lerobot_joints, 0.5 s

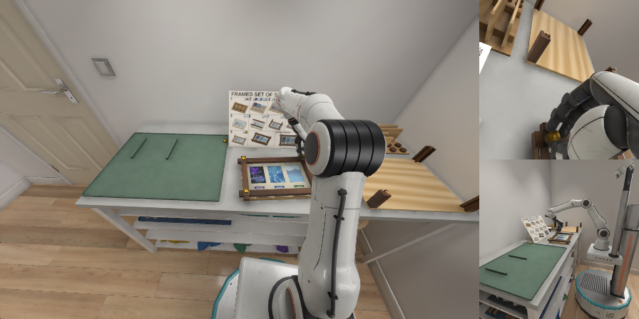R joints -7 28 81 -68 109 86, 635 -63 69, 0 -1 -100, -31 -95 1, 10, tips 16 50 175, 35 80 177, 8 82 178, -14 60 80, -31 59 73. Torso joints 340. Base. Camera 22 168 609, 70 10 -71, 15 -99 0
{"j1.pos": -6.9, "j2.pos": 27.7, "j3.pos": 81.2, "j4.pos": -68.3, "j5.pos": 108.5, "j6.pos": 86.4, "grip.pos": 7, "thumb_x.pos": 15.9, "thumb_y.pos": 49.8, "thumb_z.pos": 175.1, "index_x.pos": 34.5, "index_y.pos": 80.3, "index_z.pos": 177.2, "middle_x.pos": 8.2, "middle_y.pos": 81.6, "middle_z.pos": 177.5, "ring_x.pos": -13.9, "ring_y.pos": 59.9, "ring_z.pos": 79.9, "little_x.pos": -30.9, "little_y.pos": 59.2, "little_z.pos": 72.5, "t1.pos": 340.0, "forward.pos": 0.0, "left.pos": 0.0, "turn_left.pos": 0.0}

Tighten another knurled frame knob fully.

{"j1.pos": -6.8, "j2.pos": 27.8, "j3.pos": 81.1, "j4.pos": -68.4, "j5.pos": 108.9, "j6.pos": 86.5, "grip.pos": 13, "thumb_x.pos": 16.1, "thumb_y.pos": 45.1, "thumb_z.pos": 175.7, "index_x.pos": 34.8, "index_y.pos": 83.2, "index_z.pos": 177.5, "middle_x.pos": 8.3, "middle_y.pos": 85.2, "middle_z.pos": 177.9, "ring_x.pos": -13.9, "ring_y.pos": 58.8, "ring_z.pos": 80.9, "little_x.pos": -30.2, "little_y.pos": 59.0, "little_z.pos": 73.0, "t1.pos": 339.9, "forward.pos": 0.1, "left.pos": -0.1, "turn_left.pos": 0.0}
